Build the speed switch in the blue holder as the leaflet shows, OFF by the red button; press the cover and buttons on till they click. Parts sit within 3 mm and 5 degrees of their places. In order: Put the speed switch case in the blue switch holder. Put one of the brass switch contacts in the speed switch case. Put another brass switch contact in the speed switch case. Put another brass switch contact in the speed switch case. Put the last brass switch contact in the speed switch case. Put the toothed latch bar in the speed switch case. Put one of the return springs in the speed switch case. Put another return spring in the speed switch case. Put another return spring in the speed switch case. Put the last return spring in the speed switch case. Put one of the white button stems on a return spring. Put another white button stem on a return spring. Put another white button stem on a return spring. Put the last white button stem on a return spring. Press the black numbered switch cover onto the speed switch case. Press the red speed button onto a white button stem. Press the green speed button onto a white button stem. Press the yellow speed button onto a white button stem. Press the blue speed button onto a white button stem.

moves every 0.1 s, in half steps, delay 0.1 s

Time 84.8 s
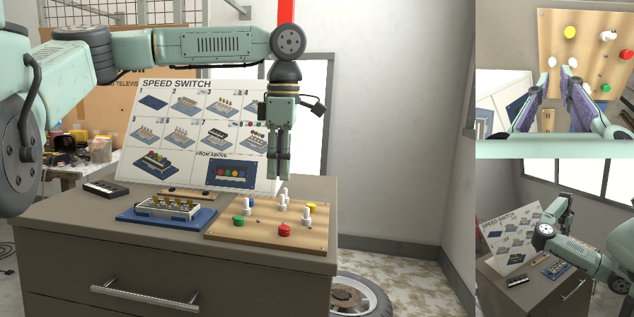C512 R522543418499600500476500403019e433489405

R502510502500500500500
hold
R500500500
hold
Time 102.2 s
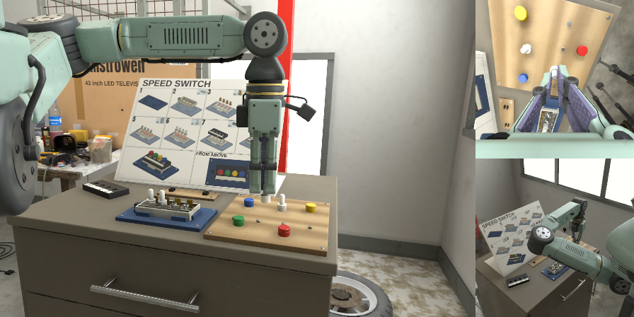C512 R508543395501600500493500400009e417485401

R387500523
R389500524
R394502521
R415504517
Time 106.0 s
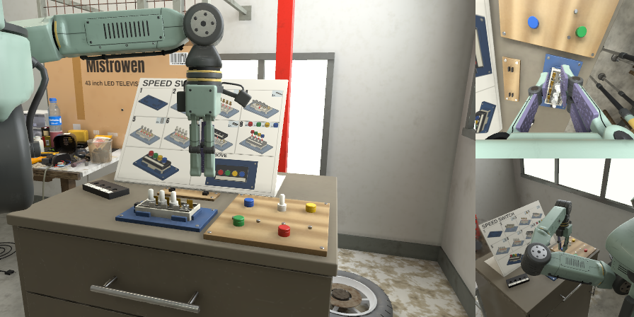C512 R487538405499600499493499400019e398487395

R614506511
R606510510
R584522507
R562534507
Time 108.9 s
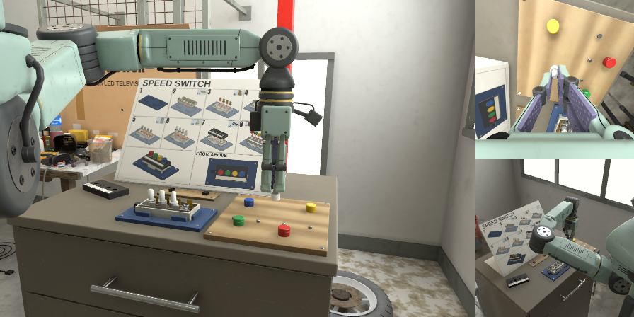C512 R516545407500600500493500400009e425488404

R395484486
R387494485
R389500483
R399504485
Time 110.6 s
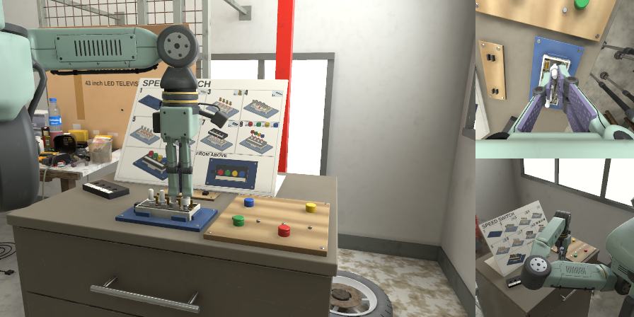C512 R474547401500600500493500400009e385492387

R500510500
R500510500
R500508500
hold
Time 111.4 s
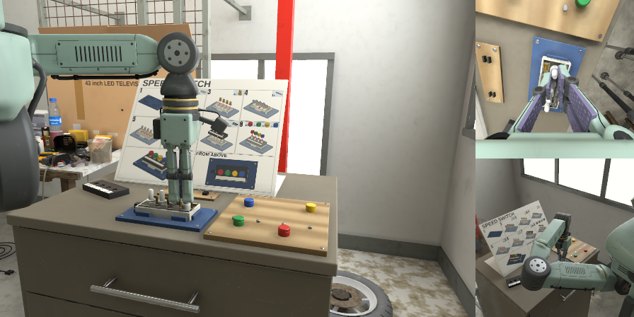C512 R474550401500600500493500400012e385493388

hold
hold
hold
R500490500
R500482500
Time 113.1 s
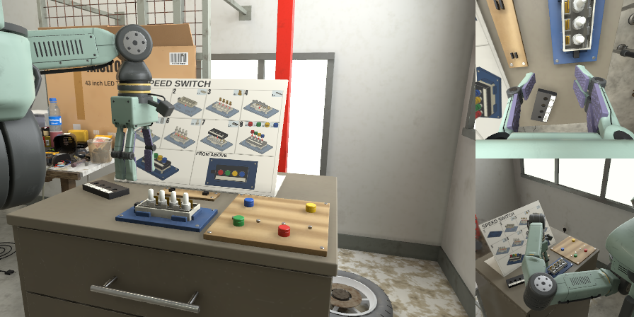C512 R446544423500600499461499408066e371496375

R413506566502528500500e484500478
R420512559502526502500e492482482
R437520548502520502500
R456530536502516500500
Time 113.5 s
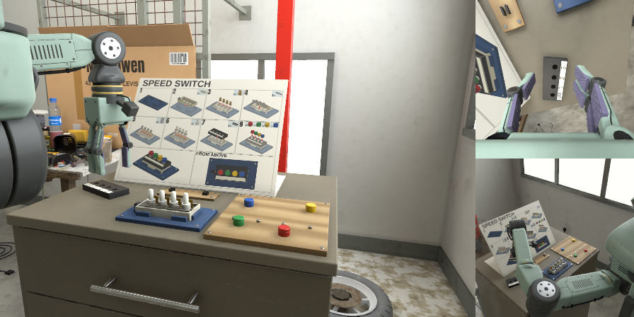C512 R427546436500600500444500417066e367497371

R476528519
R488520508
R498510502500502500500
hold
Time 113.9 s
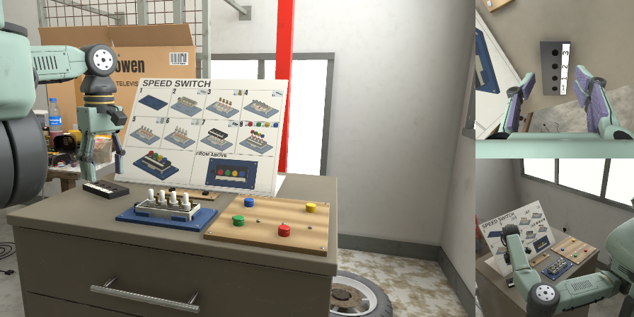C512 R423551440500600500439500421066e366500370

hold
hold
R500518500
R500534502502498502500
R500534502
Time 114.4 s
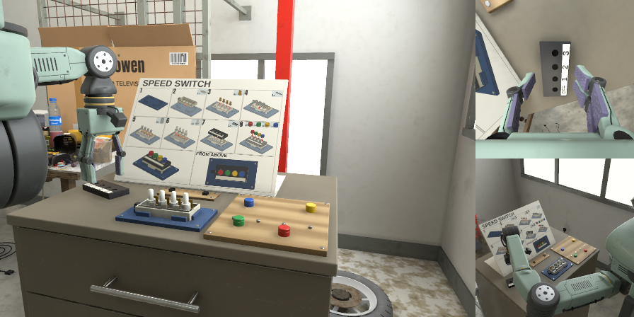C512 R423552440500600500439500421066e366501370

R500524500500500500500
R500514498
R500506500
hold
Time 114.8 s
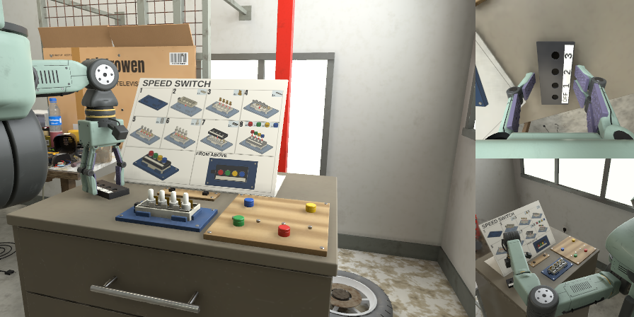C512 R423558440500600500439500421066e366504370

hold
R500500500500500500474
hold
hold
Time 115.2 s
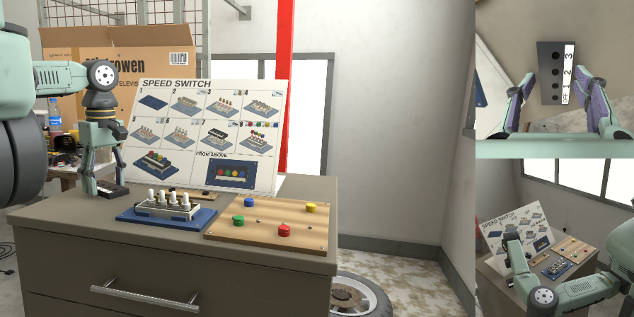C512 R422558440500600500439500421064e366504370

hold
hold
hold
hold
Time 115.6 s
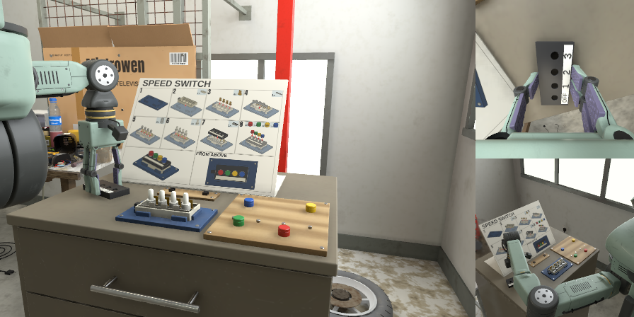C512 R422558440500600500439500421052e366504370

hold
hold
hold
R502490498
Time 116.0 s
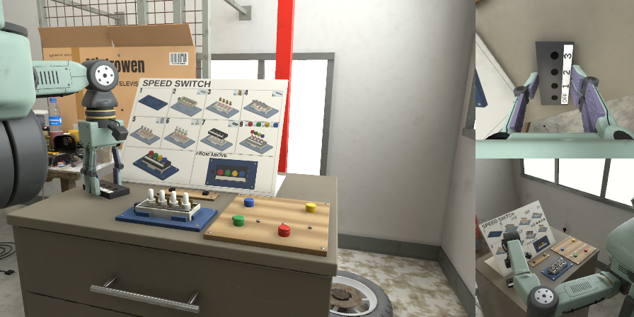C512 R422558440500600500439500421051e366504370

R508478493500498500500
R522456482500494500500
R539440467500490500500
R562436449500486500500
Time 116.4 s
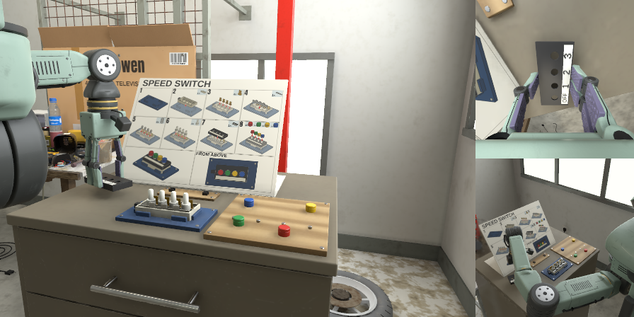C512 R426551438500600501442500419051e366501370

R579442435500482500500
R591458427498478500500
R596476422498476500500
R598492420498476500500
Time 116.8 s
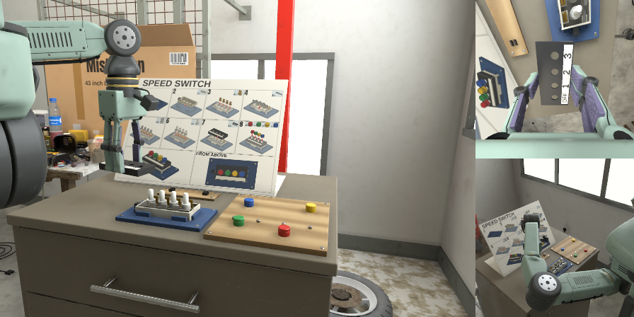C512 R441541425499600501452500412051e369492371

R596500422498478498500
R583502434498480498500
R566508448498484500500
R542520466498490500500
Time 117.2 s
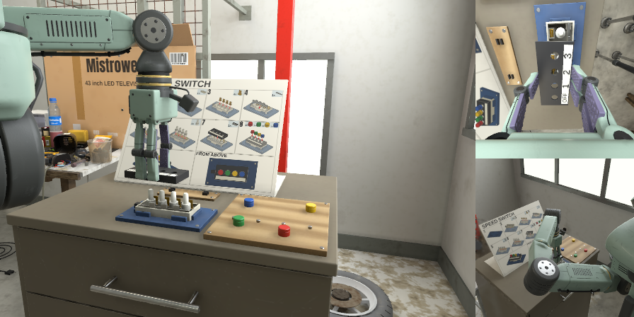C512 R462540407499600501469500405051e377485377

R522530482500494498500
R509530494
R502522498
R500512500
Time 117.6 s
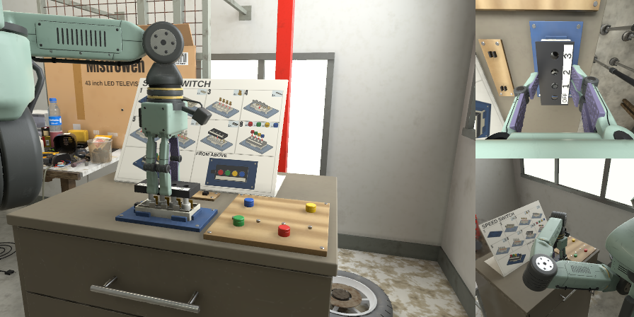C512 R467545404499600501473500404051e380485380

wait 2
R500500500
hold
R500504500
R500510500
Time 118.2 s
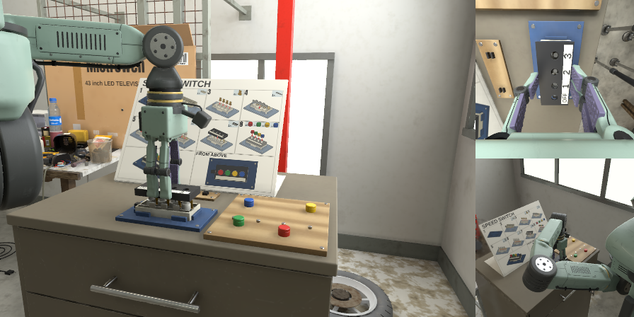C512 R467547404499600501473500404051e380485380

R500512498
R500510498
R500510500
R500512500
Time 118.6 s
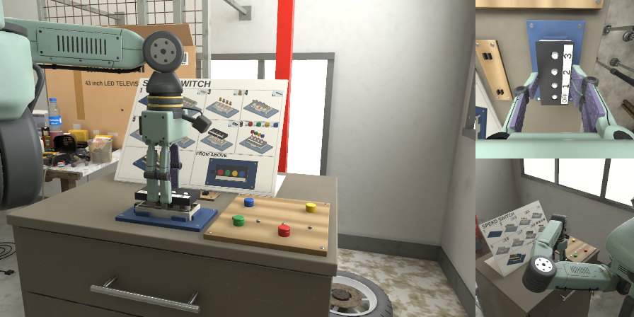C512 R467549404499600501473500404051e380486380

R500512500
R500510500
R500510500
R500512500
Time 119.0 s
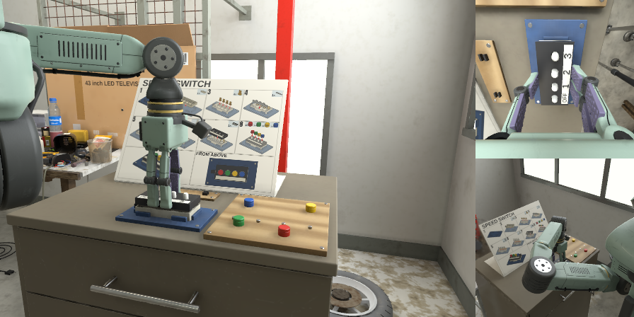C512 R467552404499600501473500404051e379487381

R500512500
R500516500
R500520500
R500522500
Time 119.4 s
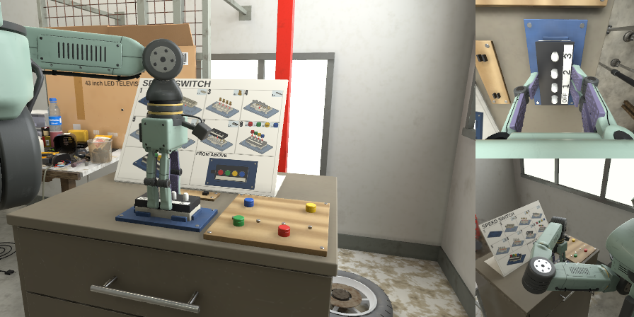C512 R467552404500600500473500404051e379488381

R500522502
hold
hold
R500512500
R500504500500500500515
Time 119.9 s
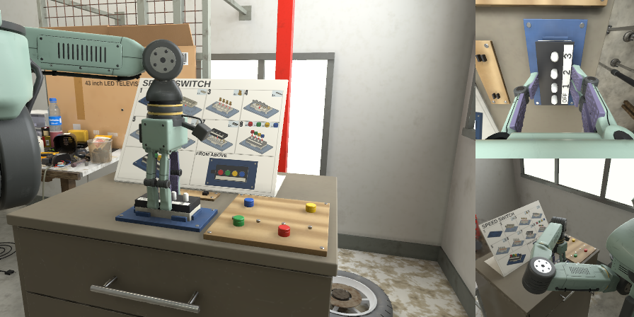C512 R467552403500600500473500404051e379488381

R500502500
hold
hold
hold
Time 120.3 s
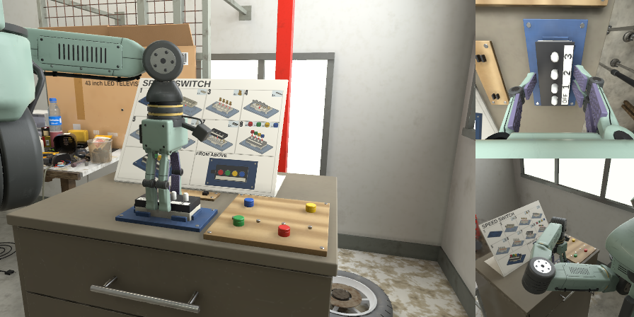C512 R467553404500600500473500404066e379488381

hold
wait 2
R500490500
R500478500
R507468497
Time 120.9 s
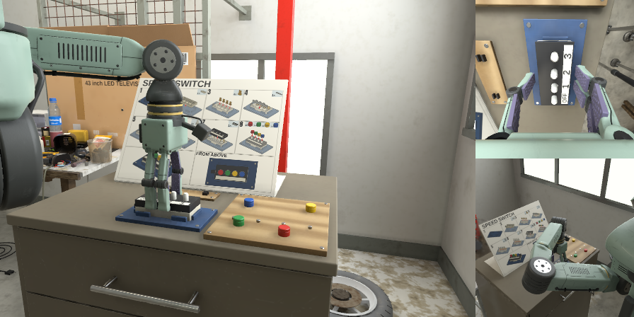C512 R467552403500600500473500404067e379488381

R518466493500500500462
R540476484e532506531
R565488473e551512549
R587498463
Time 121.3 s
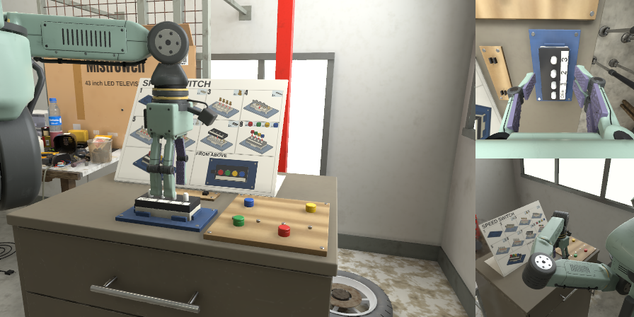C512 R471545402500600501473500404061e383486383

R603500454e596488559
R613502450e609510566
R615502450e616510559
R610502453
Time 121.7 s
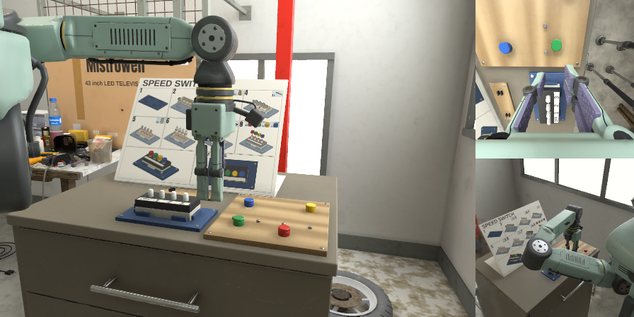C512 R493545392499600500473500404028e403486396

R605502454
R583512462
R563520472
R535522487
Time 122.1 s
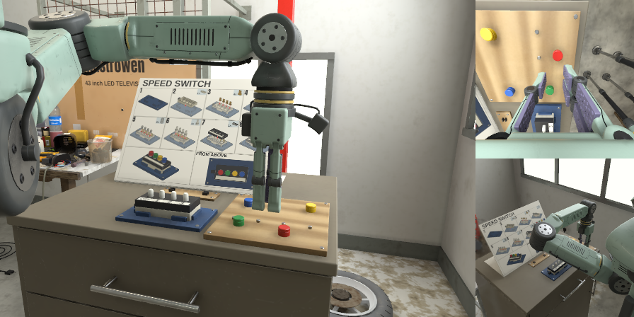C512 R515546382499600500473500404029e428484403

R515520495
R504512499
hold
hold
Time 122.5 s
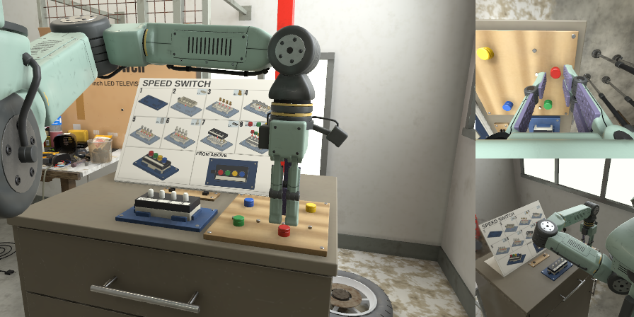C512 R520550380499600500473500404028e433485404

hold
R500512500
R498524500498500498500
R498524498
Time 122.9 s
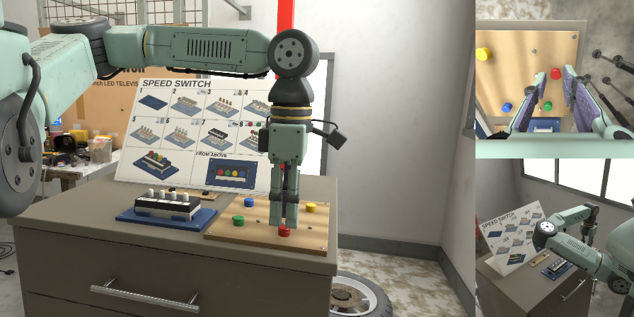C512 R520552380500600500473500404029e433486404

R500516498500500500500
hold
R500504502
R500502502500500500480
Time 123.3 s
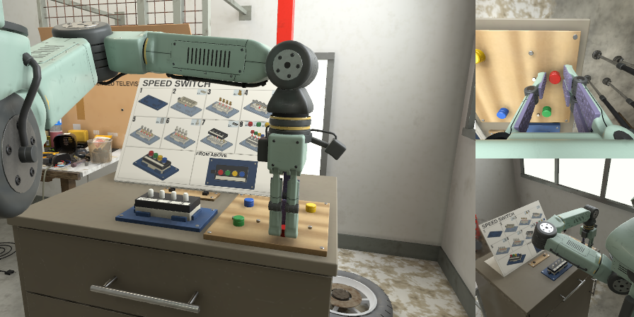C512 R520555380500600500473500404028e433487405

R500500500
hold
hold
hold
